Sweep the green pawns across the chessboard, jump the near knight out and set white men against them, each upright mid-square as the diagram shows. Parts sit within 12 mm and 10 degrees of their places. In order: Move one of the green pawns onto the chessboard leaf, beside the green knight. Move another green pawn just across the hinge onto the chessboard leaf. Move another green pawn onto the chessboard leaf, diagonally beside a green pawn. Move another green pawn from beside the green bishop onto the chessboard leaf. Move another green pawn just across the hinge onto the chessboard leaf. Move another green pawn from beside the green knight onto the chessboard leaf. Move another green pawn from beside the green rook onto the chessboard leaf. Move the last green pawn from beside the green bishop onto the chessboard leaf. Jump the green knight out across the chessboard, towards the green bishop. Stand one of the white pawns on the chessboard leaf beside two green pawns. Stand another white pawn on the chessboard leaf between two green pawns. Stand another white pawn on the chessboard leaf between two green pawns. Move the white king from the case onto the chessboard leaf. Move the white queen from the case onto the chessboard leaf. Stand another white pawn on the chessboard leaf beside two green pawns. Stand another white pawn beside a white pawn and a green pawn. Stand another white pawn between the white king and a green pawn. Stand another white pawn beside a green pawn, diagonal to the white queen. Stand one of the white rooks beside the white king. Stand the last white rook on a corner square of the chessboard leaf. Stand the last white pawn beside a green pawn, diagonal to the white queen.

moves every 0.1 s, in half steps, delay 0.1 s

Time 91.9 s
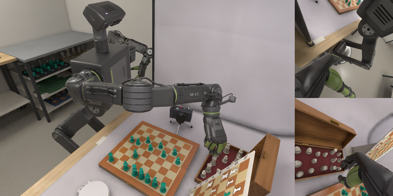C533 R562646379484598510529515405025t515527624i524567625m507567625r490540566l479539560e493576368 L467650552413548510476440576096t515512623i521394624m504394625r487393622l472396602e438592590

R499500497
hold
hold
R504488500498486499500
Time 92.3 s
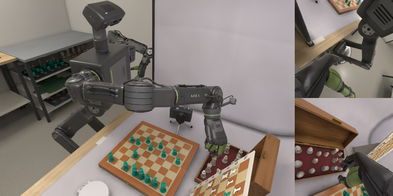C533 R562647380483598510529515405025t515527624i524567625m507567625r490540566l479539560e494577369 L467650552413548510476440576096t515512623i521394624m504394625r487393622l472396602e438592590

R510480503499474497500
R511482505500468496500
R511490505497466496500
R513496504497464496500t500504499i500498499m500498499r500500499l500500499
